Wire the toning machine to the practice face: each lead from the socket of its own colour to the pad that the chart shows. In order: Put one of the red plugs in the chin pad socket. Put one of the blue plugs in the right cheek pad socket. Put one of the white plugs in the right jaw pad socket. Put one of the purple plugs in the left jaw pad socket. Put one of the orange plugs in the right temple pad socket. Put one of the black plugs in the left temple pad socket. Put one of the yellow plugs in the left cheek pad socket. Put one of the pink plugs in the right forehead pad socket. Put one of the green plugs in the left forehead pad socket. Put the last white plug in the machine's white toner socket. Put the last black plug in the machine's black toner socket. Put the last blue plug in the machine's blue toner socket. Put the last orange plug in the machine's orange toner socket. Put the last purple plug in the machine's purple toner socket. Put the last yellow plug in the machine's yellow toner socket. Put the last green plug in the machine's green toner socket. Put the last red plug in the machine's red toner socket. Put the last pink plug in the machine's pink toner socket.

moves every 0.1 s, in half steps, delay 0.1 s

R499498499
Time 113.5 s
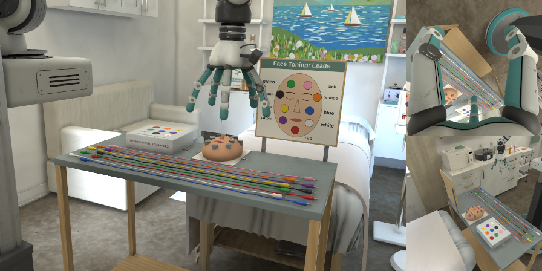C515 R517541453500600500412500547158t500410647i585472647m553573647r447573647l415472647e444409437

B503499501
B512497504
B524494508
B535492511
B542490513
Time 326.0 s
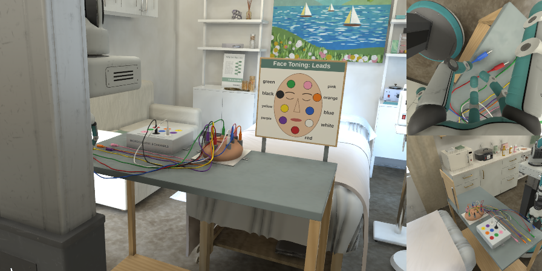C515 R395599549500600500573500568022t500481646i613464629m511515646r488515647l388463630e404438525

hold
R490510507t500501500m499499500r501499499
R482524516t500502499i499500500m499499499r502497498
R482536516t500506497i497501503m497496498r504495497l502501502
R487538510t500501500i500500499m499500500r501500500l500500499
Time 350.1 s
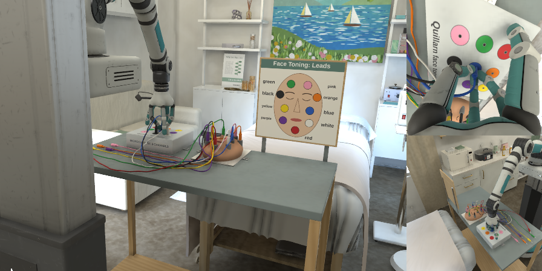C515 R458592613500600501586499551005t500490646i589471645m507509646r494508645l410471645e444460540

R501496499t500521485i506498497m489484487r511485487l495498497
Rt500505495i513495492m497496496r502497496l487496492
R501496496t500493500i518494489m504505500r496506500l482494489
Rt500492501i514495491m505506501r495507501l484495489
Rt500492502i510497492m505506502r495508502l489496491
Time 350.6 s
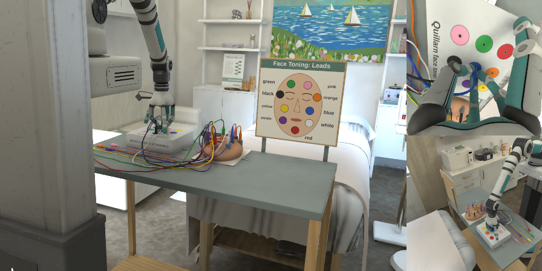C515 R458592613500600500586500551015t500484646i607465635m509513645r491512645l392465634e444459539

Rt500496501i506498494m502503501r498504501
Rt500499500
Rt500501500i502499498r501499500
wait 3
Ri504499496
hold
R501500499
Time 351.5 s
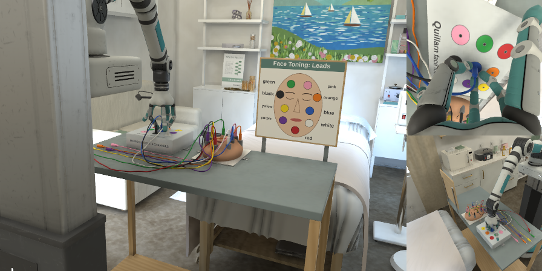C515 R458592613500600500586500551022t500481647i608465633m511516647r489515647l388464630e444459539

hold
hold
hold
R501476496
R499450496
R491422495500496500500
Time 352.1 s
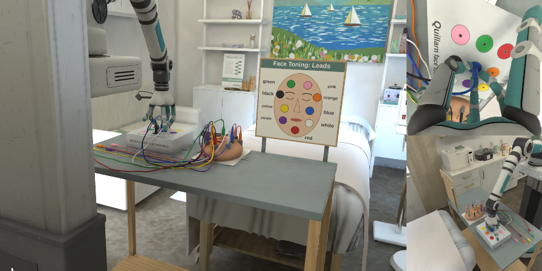C515 R458589613500600500586500551022t500481647i608465634m511516647r489515647l388464630e444456538

R481414490500492500500
R471436486500488500500
R460472484500484500500
R446494481500478500500
R432504476499474501500
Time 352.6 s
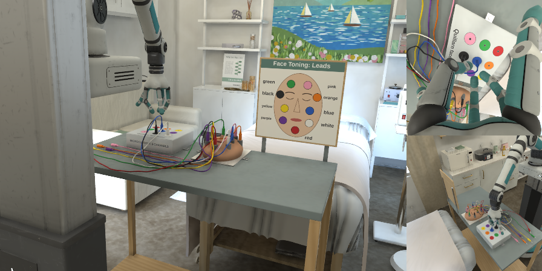C515 R448575610501600500578499562022t500481647i608465634m511516647r489515647l388464630e438444533

R407516466499466501500
R387530458500460500500
R382544456500460500500
R387556458500466500500
R397570462501472501500
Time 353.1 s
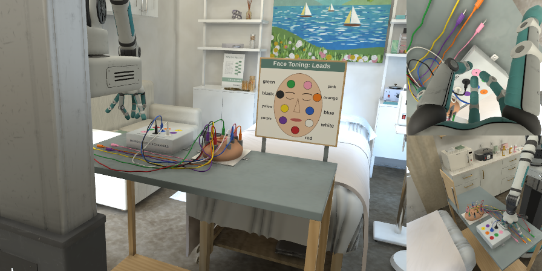C515 R419585600501600500553500585022t500481647i608465634m511516647r489515647l388464630e424444534

R410576466500476503500
R434562473499484501500
R459542482501490501500
R481518490
hold
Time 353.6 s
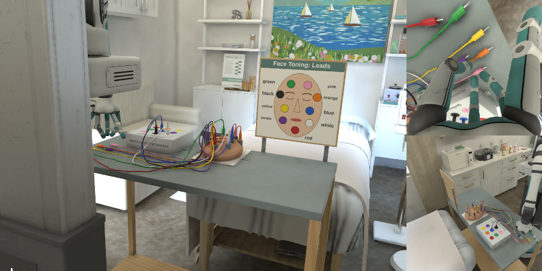C515 R403599594500600500541500591022t500481647i608465634m511516647r489515647l388464630e414452537

R501496499
R501498499
R499500499
R487510504
R475522509
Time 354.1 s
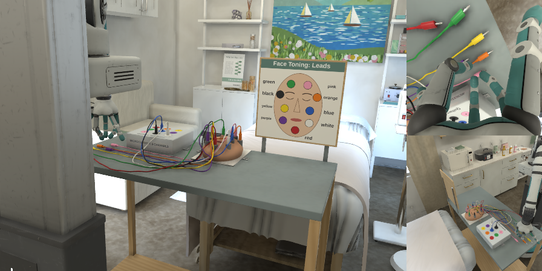C515 R403600595500600500541500591022t500481647i608465634m511516647r489515647l388464630e413454537

R475534509
R483540506
R493532502500500500500
R499520499
R500508497
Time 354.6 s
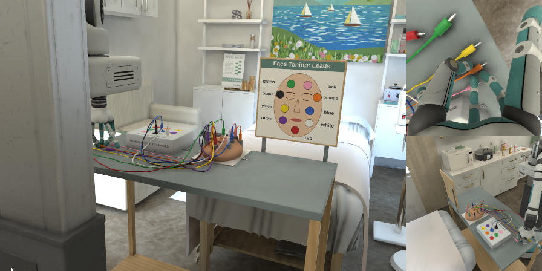C515 R398609597500600500541500591021t500482647i608465634m511516646r489515646l388464630e411462540

hold
Rt500503500i505498495m498497500r502497500
Rt500505500m497496500r503496500
hold
Rt500505500m497496500r503496500
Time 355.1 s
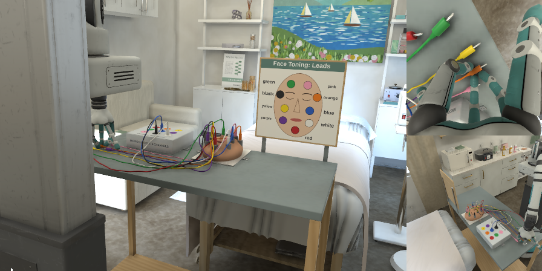C515 R398609597500600500541500591015t500485646i609464632m509513647r491512647l388464630e411462540

Rt500505500m497496500r503496500
Rt500499500m497496500r500499500
Rt500503498i503499497m499498498r502497498l499500499
Rt500507496i500501500m497496496r504495496l502501502
Rt500508496i496502503l506502505
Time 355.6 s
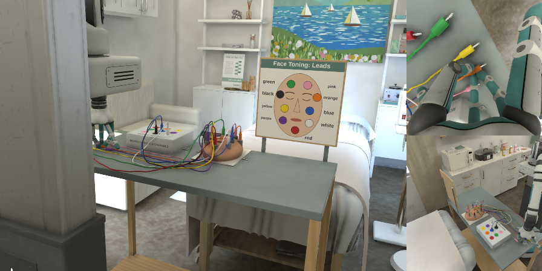C515 R398609597500600500541500591010t500487647i609464633m507511646r493510647l389464631e411462540

Ri494502505m497495497l507502506
Ri496501503r503495497l507502505
Ri498500502l506502505
Ri499500501l505502504
R503490497t500509495m496493496r504493496l505502504
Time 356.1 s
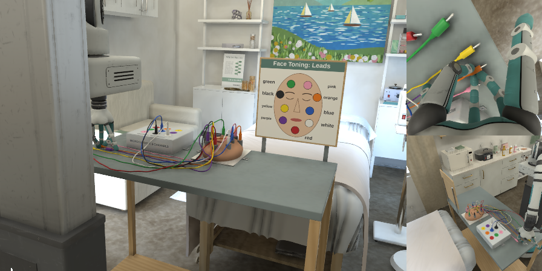C515 R398609597500600500541500591009t500488646i601467640m507511646r493510646l398467639e411462540

R503470497l502501501
R510442498500490497500t500510495
R521418498498470493500
R535408501497446486500
R547410503498424482500
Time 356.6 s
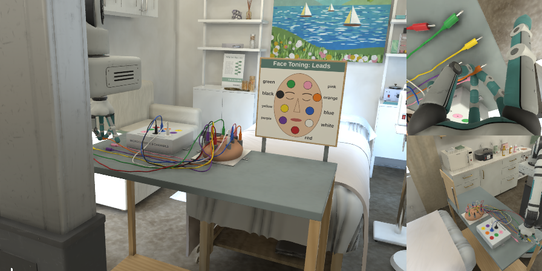C515 R402593597505600500520499598009t500488646i599468640m507510646r493510646l405469643e412450535

R555416503500412477500
R559420502502410477500
R554436502505420480500
R544464501507436484500
R530506501505456489500
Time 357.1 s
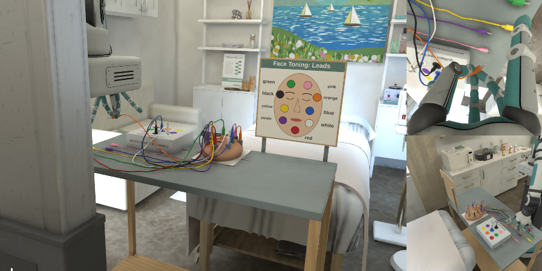C515 R416575599519597513447499585009t500488646i599468640m507511646r493510646l405469643e416435527

R517552500503478494500
R508574500500492497500
R504566499
R503540497
R501514496
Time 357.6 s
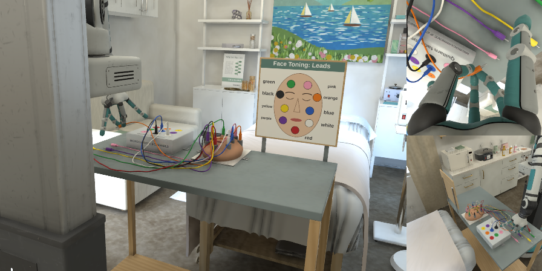C515 R419590599521597516438501579009t500488646i599468640m507511646r493510646l405469643e416445533

hold
hold
Rr504492495
R503504500t500508495m497494496r503493496
R506514500t500507496m497495497r502494497
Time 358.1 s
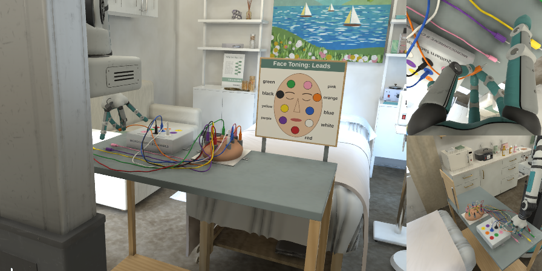C515 R419592600521597516438500579009t500488646i599468640m507511646r493510646l405469643e416445533

R508520500t500506496
R508520500t500506497m498496498r502495498
R506516500t500505497l494498496
R504514501i502499498m498497498r502496498
R506518503i503499498r501496498l493498495
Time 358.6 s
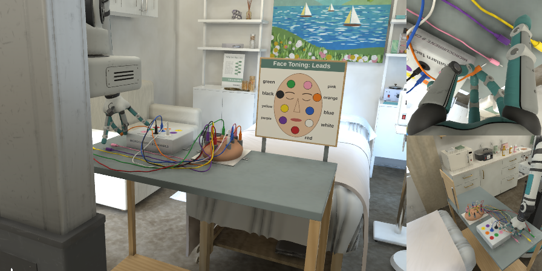C515 R420596600521597516438500579009t500487647i599468641m507510646r493510646l403469642e416449536

R506518503m499497499
R504512501i504499497l495498496
Rr501498499
Rt500505498i502499498m498497498l495498496
hold
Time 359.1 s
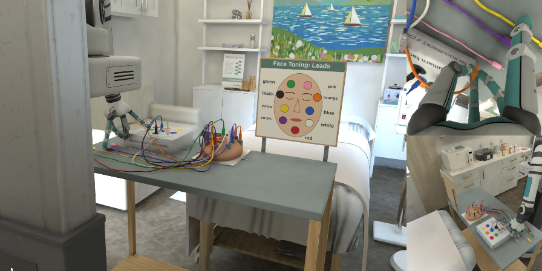C515 R421599600521597516438500579009t500488646i600467640m508511647r493510646l402468641e417452537

Ri504499497
hold
hold
R494478492t500507496m496494496r502495497
R487454488t500509494i502500499m495493495r504494496l497499498
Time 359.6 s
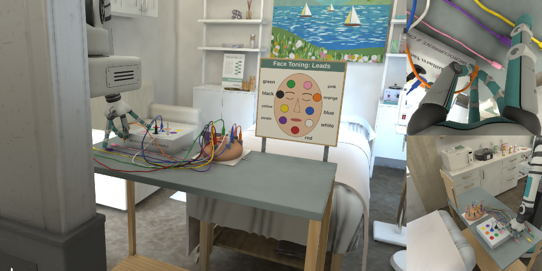C515 R420598600521597516438500579009t500488646i601467639m508511646r493510646l401468641e416450536

R486420486i500500499l498499498
R491394489500502500500t500509495i499500500l499500499
R504392496500508503500i498500501
R520410505499518504500i494502504l504501502
R547446523496544507500i493502504r505494496l505502503
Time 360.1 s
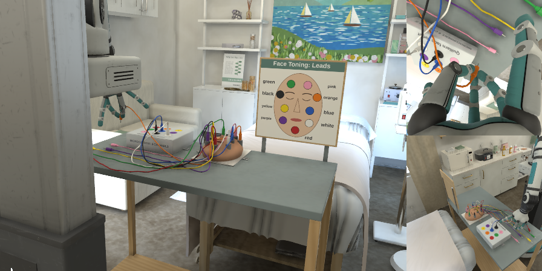C515 R420573599520597515444499583008t500489646i599468640m507510646r493509646l401468640e418434526

R574480538493568510500
R593496548495584514500l505502503
R603498549498594517500i497501501
R606498549500598517500
R604498547505596515500i497501501m495493496l502500501
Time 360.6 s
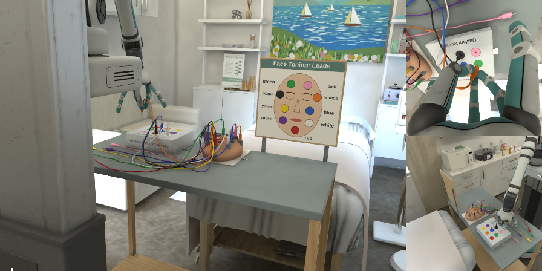C515 R447571613509600497528500596008t500489646i591470644m507510646r493509646l408470644e433444534

R600498546507590513500
R591504541509582511500
R564528528509558508500
R536552515504534504500
R514558505501516501500
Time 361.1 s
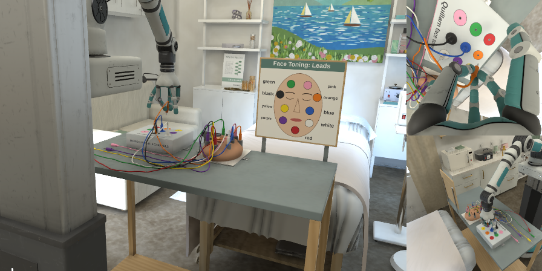C515 R464577621500600499574500567008t500489646i589471645m507510646r493509646l408470644e446457538

R506548500503504500500
R501526496
hold
R500498497
hold
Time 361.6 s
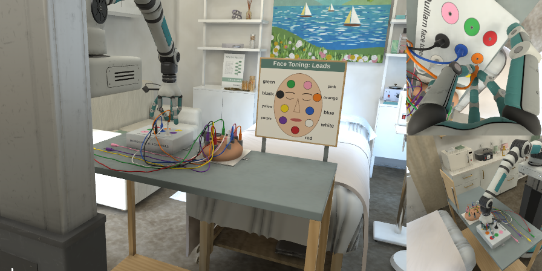C515 R464584622500600500576500566008t500489646i589471645m507510646r493509646l408470644e447462540

R500500497t500508496m496493496r505495496
R499508496t500507497m496494497r504496497
R496518496t500506497
R497518497
R499514499t500505497m496495497r503497498
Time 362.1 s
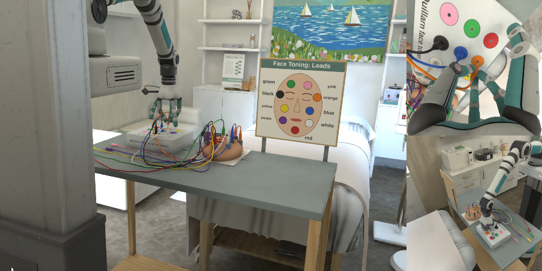C515 R463588622500600500575500566008t500489646i589471645m508511647r493510646l408470644e447464540

R500512497
R500508497i501500500m497495497
R500502500l500500499
R497500503i502500499l499500499
R494502506t500504498l499500499
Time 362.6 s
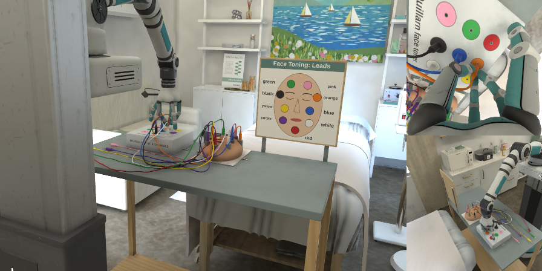C515 R463589622500600500575500566008t500489646i591471644m507511647r493510646l409470644e446466541

R494502506
R497502503i501499499
Rl499500500
hold
hold
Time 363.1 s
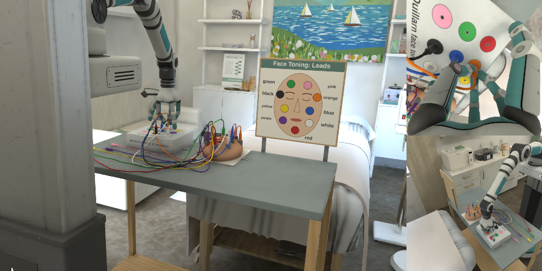C515 R462590623500600500575500566008t500489646i592470643m507510647r493510646l407470644e446467541

R500500497t500511493i504499498m493490493r507492494l497499498
R500498497t500521485m488482485r512485487
Rt500528478i501500500m484477479r516479481l499500499
R500498497i498501502m484477479l503501501
R500504497i496501502l504501502
R500510497i496501502l504501502
R500516494
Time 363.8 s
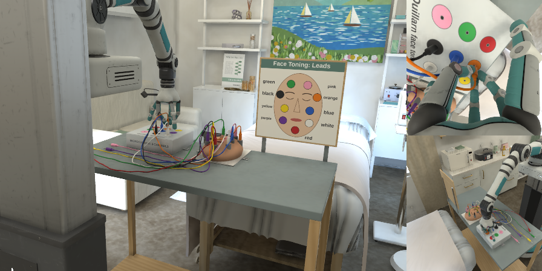C515 R462590623500600500575500566006t500490645i591470644m507510646r494509645l408470644e446468542

R500520494
R498524493i498501501l502500501
R500528492
R500528492
R500532492m485478481r515479481
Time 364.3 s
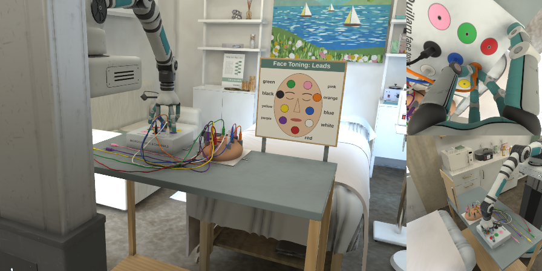C515 R462593623500600501575499566005t500490645i589471645m507509645r494509645l411471645e446470542

R500532492
hold
hold
R500524492
R500514494
R501506496
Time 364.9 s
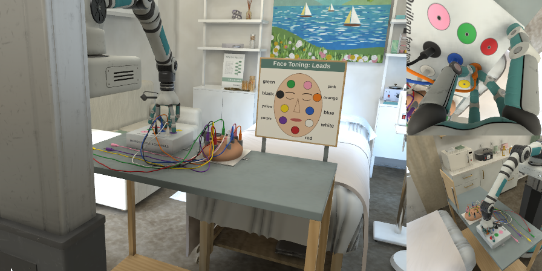C515 R462593623500600501575499566005t500490645i589471645m507509645r494509644l411471645e446470542

R500500497t500521485m488483487r511484488
R500498497t500508495m496494496r504494496
Rt500500499m500500499r501500500
Rt500500499m501500500r500500499
Rt500500499m500500499r500500499
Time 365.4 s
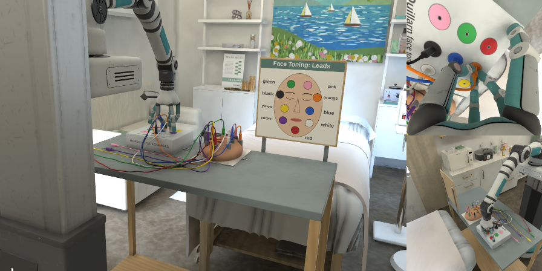C515 R462592623500600500575500566008t500488645i589471645m507511646r493510645l411471645e446469542

Rm500500499r500501499
Rt500498500m501502500r499502500
Rt500497500m502503500r499503500
Rr499503500
Rt500498500i506498497r499501500l494498497
Rt500498501i514495492m501501501r498501501l486496492
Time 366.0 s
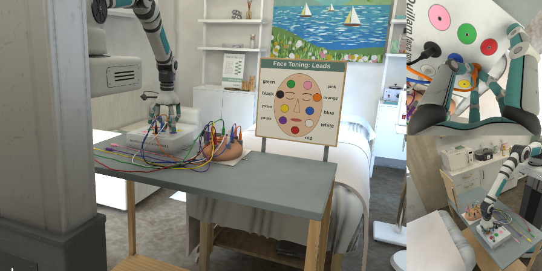C515 R462593623500600500575500566016t500484645i592470644m510514645r491513645l408470644e446469542

Rt500497501i516495490m501501501r498501501l484495490
Ri514495490m501501501r498502501l485495490
Rt500498501i511497492r499502501l490497493
Ri507498494r499501501l493498494
R501494499i504499496
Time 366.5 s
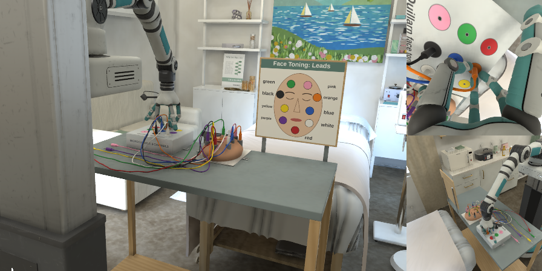C515 R462593623500600500575500566021t500481646i611464631m511515646r489515646l390464632e446469542

R501480499l498499498
R500460497l496499496
R498432493l496499496
R488414486500496500500
R465430470500488500500
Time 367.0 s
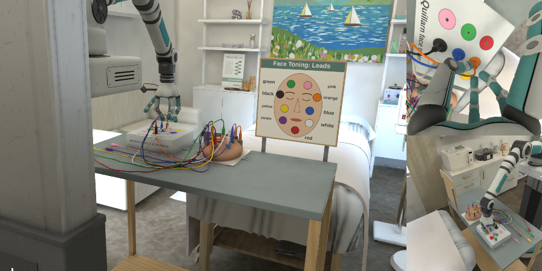C515 R461580622500600501575499567021t500481647i612464629m511515646r489515647l389464631e445458539

R441462449499482501500i501500500
R421492432499476501500
R411510425500474500500
R411526423499474499500
R412536424500476500500
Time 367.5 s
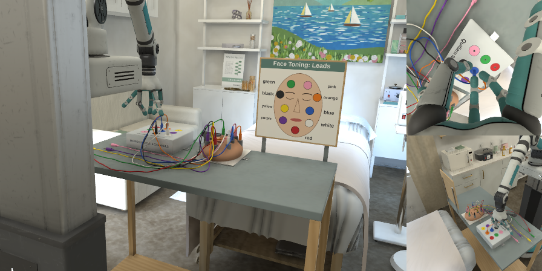C515 R440578605500600500559499581021t500481647i613464629m511515646r489515647l389464631e434443533

R415548427499480501500
R419558431499482501500
R427566435500484500500
R435566443500488500500
R454552458499492501500
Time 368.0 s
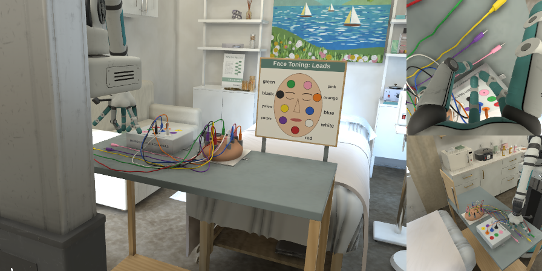C515 R418594588501600500545499589021t500481647i613464629m511515646r489515647l389464631e423445534

R473534474500494503500
R488516486
hold
R500498497500500500500
hold
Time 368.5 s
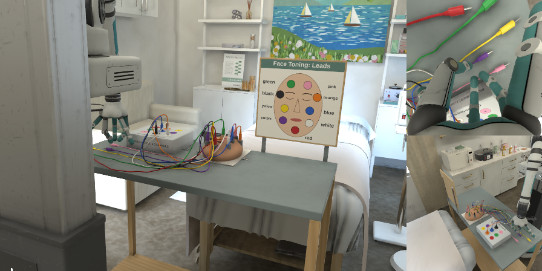C515 R415599585500600500542500591021t500481647i613464629m511515646r489515647l389464631e420447535

hold
R487508504t500502500m500499500r501499500l498499498
R476522510t500503499i499500501m499498499r501498499
R476534508t500501500i500499500m500499500r501499500
R485540505
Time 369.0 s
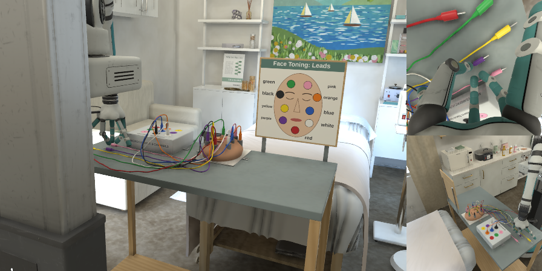C515 R410605587500600500542500591018t500483646i613463629m510514646r490514646l389464631e418452537

R493532502
R499518499
R500506497
hold
Rt500501500m499499500r501499500
